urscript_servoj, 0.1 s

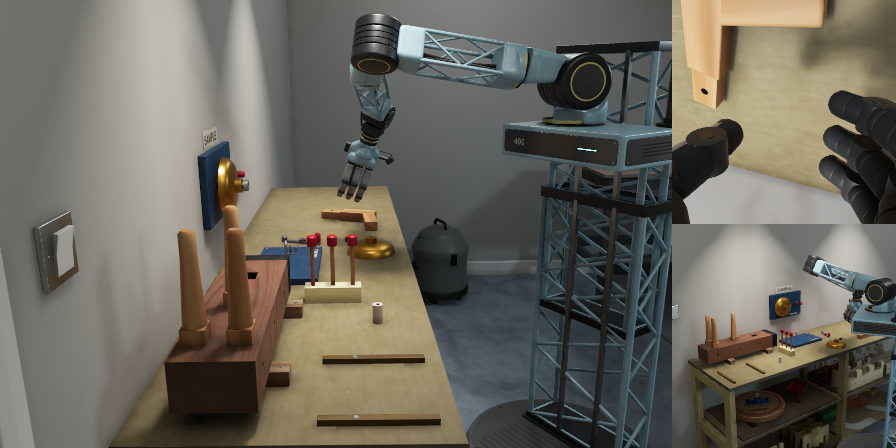R joints 21 77 -68 113 -67 -54 -21, 307 -673 1014, 14 -41 -90, 56 78 -27, 65, tips 0 -46 176, 30 43 178, 0 43 178, -30 43 178. Torso joints 720. Camera 1332 1042 1411, -47 -84 -25, -87 50 -2
servoj([0.3626, 1.3426, -1.1838, 1.9683, -1.1684, -0.9447, -0.3741])
rq_move(145)
set_thumb([0.000, -0.046, 0.176])
set_index([0.030, 0.043, 0.178])
set_middle([0.000, 0.043, 0.178])
set_ring([-0.030, 0.043, 0.178])
set_torso([0.720])

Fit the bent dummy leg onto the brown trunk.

servoj([0.5083, 1.3472, -1.1561, 1.8615, -1.2374, -0.9884, -0.2550])
rq_move(144)
set_middle([0.000, 0.044, 0.178])
set_ring([-0.030, 0.044, 0.178])
